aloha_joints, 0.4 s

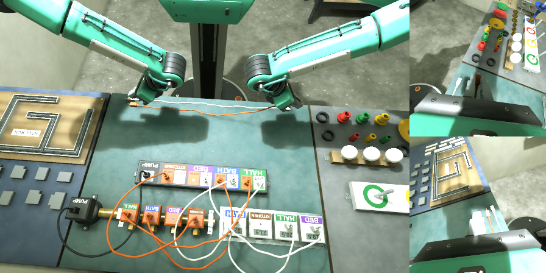R joints 113 18 -131 121 102 -97 11, 416 -217 122, -9 -72 -69, -99 15 -2, 0. L joints 108 37 -126 127 88 -107 7, 418 307 128, -9 71 -70, 98 18 6, 12. Torso joints 652. Base. Camera 858 50 747, -44 -3 -90, -7 100 0
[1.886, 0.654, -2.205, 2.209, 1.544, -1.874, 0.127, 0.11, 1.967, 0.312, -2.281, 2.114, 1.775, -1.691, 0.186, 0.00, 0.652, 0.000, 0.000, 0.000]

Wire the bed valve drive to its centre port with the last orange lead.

[1.886, 0.654, -2.206, 2.209, 1.542, -1.874, 0.127, 0.00, 1.957, 0.280, -2.290, 2.143, 1.778, -1.709, 0.220, 0.17, 0.652, 0.000, 0.000, 0.000]
